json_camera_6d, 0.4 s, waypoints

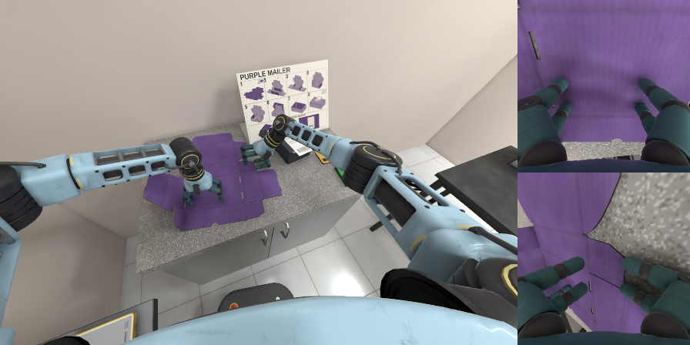R -41 -35 720, -60 57 56, 77 26 58, 41, tips 19 -29 113, 19 28 113, -19 28 113, -19 -28 113. L -192 86 626, 0 61 79, 98 -14 11, 90, tips 19 52 131, 19 -53 130, -19 -54 130, -19 53 131. Base. Camera 563, 0 -61 -79
{"right": {"position": [-0.041, -0.035, 0.720], "rotation": [-0.185, -0.779, 0.600, 0.775, 0.260, 0.576], "gripper": 0.041, "thumb": [0.019, -0.029, 0.113], "index": [0.019, 0.028, 0.113], "middle": [-0.019, 0.028, 0.113], "ring": [-0.019, -0.028, 0.113]}, "left": {"position": [-0.192, 0.086, 0.626], "rotation": [-0.177, -0.779, 0.601, 0.984, -0.142, 0.106], "gripper": 0.090, "thumb": [0.019, 0.052, 0.131], "index": [0.019, -0.053, 0.130], "middle": [-0.019, -0.054, 0.130], "ring": [-0.019, 0.053, 0.131]}, "base": [0.000, 0.000, 0.000]}

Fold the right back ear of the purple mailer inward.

{"right": {"position": [-0.051, -0.033, 0.720], "rotation": [-0.183, -0.779, 0.600, 0.777, 0.260, 0.574], "gripper": 0.041, "thumb": [0.019, -0.028, 0.113], "index": [0.019, 0.029, 0.113], "middle": [-0.019, 0.029, 0.113], "ring": [-0.019, -0.028, 0.113]}, "left": {"position": [-0.191, 0.093, 0.634], "rotation": [-0.177, -0.775, 0.607, 0.984, -0.141, 0.107], "gripper": 0.090, "thumb": [0.019, 0.053, 0.131], "index": [0.019, -0.053, 0.131], "middle": [-0.019, -0.052, 0.131], "ring": [-0.019, 0.053, 0.131]}, "base": [0.000, 0.000, -0.001]}
